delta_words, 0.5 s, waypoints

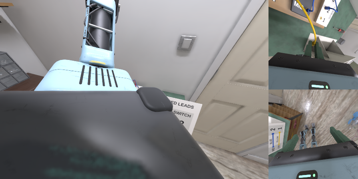R 372 249 -159, 0 100 0, 31 0 -95, 110. L -134 409 504, 46 88 -14, 88 -47 -11, 11. Base. Head 72 42. Camera 610, 0 67 74, 100 0 0

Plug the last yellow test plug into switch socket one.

R up 1 tipaway 0 L right 60 down 30 away 30 tipaway 26 cw 19 tipright 3 close 10 B500500500 E498500
